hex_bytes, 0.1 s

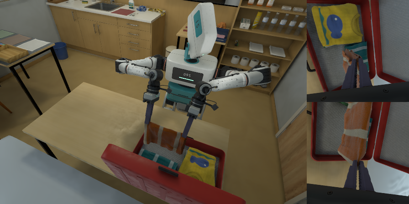R -12 715 602, -15 87 -47, -35 -50 -80, 7. L 185 715 517, -26 87 -42, -35 -49 -80, 7. Base. Camera 968, 2 69 73, 100 -3 0

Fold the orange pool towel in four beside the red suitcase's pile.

7EF83A85B800800800F7180284086C800800800F55800800800
